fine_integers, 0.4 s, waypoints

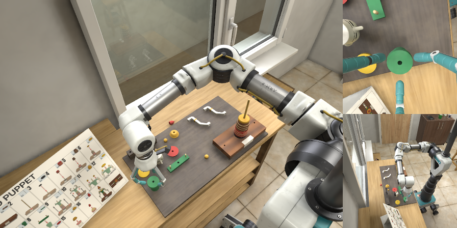R 449 162 89, 0 0 -100, -64 77 0, 55, tips 0 -34 199, 29 17 199, -29 17 199. Base. Camera 67 329 950, 51 -40 -76, -68 -73 -7
44872,16171,8918,10690,-29506,-29,5503,0,-3431,19912,2939,1672,19926,-2909,1682,19904,0,0,0

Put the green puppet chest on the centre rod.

44915,16209,6159,10709,-29533,-50,5486,0,-3374,19917,2949,1671,19920,-2937,1689,19909,-3,4,0
